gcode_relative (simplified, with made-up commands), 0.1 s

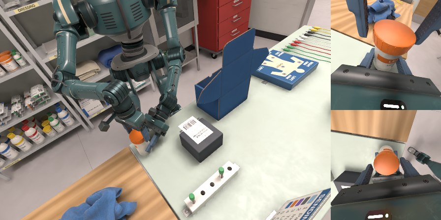R 544 -128 909, 0 0 -100, -80 -60 0, 77. L 544 -131 836, 44 -80 -41, -88 -48 0, 57. Base. Camera 993 -72 1414, -71 11 -70, 34 92 -20

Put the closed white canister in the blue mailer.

T1 G91 G1 X0.0 Y0.0 Z0.0 A0.1 B0.0 C10.9 S76.9
T2 G91 G1 X0.0 Y0.0 Z0.0 A0.0 B0.0 C0.0 S48.8
